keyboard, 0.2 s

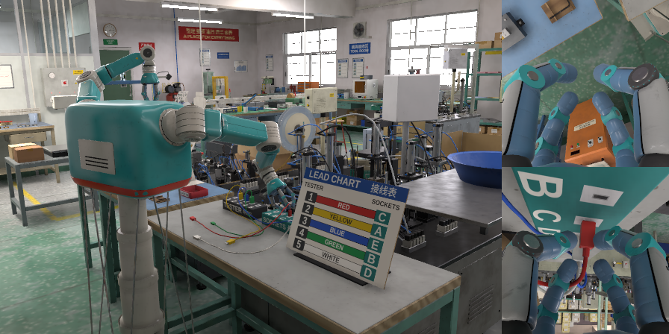R 137 541 1732, 46 75 -47, 88 -42 20, 25, tips 0 -19 123, 19 0 123, 0 19 123, -19 0 123. L -466 118 2090, 1 100 -1, 80 -1 -60, 24, tips 0 19 123, 19 0 123, 0 -19 123, -19 0 123. Base. Camera 628, 0 21 98, 100 2 0

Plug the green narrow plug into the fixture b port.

R> a2 r5 w2 L> x1
